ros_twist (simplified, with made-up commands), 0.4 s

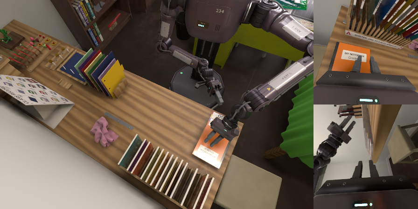R 403 196 28, 78 62 0, 0 0 -100, 20. L 670 196 94, 66 -35 -67, -15 -93 33, 24. Base. Camera 929 99 950, -37 -23 -90, -40 92 -8

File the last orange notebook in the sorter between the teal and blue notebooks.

right_twist: {linear: {x: 0.000, y: 0.000, z: 0.000}, angular: {x: 0.00, y: 0.00, z: 0.00}}
right_gripper: {position: 0.020}
left_twist: {linear: {x: -0.022, y: 0.024, z: -0.018}, angular: {x: -0.04, y: 0.11, z: -0.03}}
left_gripper: {position: 0.024}
cmd_vel: {linear: {x: 0.000, y: 0.000}, angular: {z: 0.000}}
